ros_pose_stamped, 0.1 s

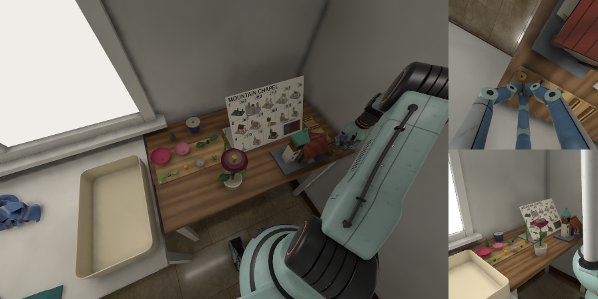R 311 -508 76, 0 0 -100, 100 8 0, 1, tips 0 -11 147, 6 4 146, -6 4 146. Base. Camera 38 189 763, 52 -17 -84, -31 -95 0
pose: {position: {x: 0.3113, y: -0.5081, z: 0.0764}, orientation: {x: -0.677, y: -0.736, z: -0.003, w: 0.001}}
gripper: {position: 0.0013}
thumb: {thumb_x: 0.0000, thumb_y: -0.0113, thumb_z: 0.1465}
index: {index_x: 0.0058, index_y: 0.0041, index_z: 0.1461}
middle: {middle_x: -0.0062, middle_y: 0.0042, middle_z: 0.1463}
base: {forward: 0.0000, left: 0.0000, turn_left: 0.000}

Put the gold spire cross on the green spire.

pose: {position: {x: 0.3110, y: -0.5079, z: 0.0803}, orientation: {x: -0.677, y: -0.736, z: -0.003, w: 0.002}}
gripper: {position: 0.0000}
thumb: {thumb_x: 0.0000, thumb_y: -0.0026, thumb_z: 0.1417}
index: {index_x: -0.0039, index_y: -0.0026, index_z: 0.1400}
middle: {middle_x: 0.0032, middle_y: -0.0023, middle_z: 0.1400}
base: {forward: 0.0001, left: -0.0002, turn_left: 0.000}
